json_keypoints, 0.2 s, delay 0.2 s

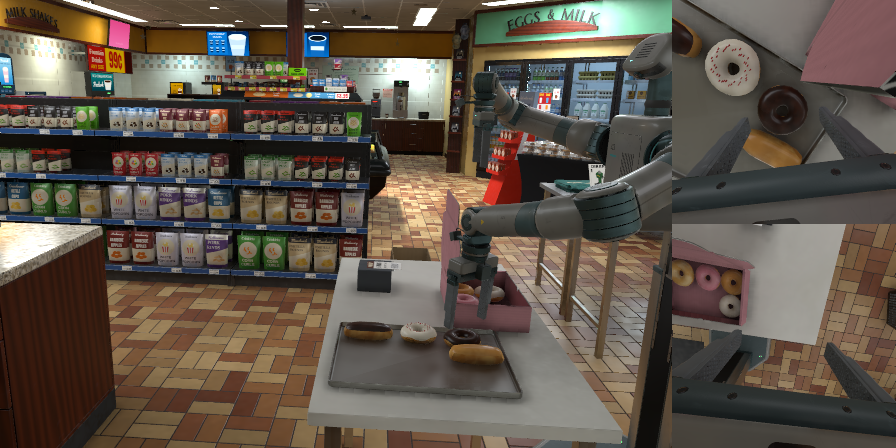R 448 -344 414, 0 0 -100, 0 -100 0, 128. L 568 239 80, 4 -7 -100, -81 -59 1, 106. Base. Camera 830 1578 630, 5 -97 -23, -100 -6 2
{"right": {"points": [448.0, -344.1, 534.3, 447.7, -270.2, 414.2, 447.7, -418.2, 414.3]}, "left": {"points": [562.8, 247.6, 199.3, 517.1, 201.3, 80.3, 618.9, 276.0, 79.2]}, "base": [0.0, 0.0, 0.000]}

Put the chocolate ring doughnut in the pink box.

{"right": {"points": [447.4, -344.5, 534.4, 447.1, -270.5, 414.5, 447.1, -418.5, 414.4]}, "left": {"points": [564.0, 247.9, 191.4, 518.6, 202.1, 72.2, 620.8, 276.4, 71.6]}, "base": [0.1, 0.0, 0.000]}
